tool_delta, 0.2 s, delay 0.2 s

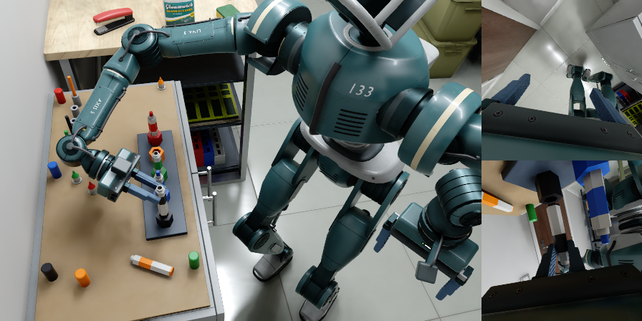R -154 801 563, 90 34 -28, 30 -1 95, 22. L 315 662 326, 0 100 0, -71 0 70, 110. Base. Camera 939, 3 77 64, 100 -4 0

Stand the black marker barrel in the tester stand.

R507500502500499499478 B500500500
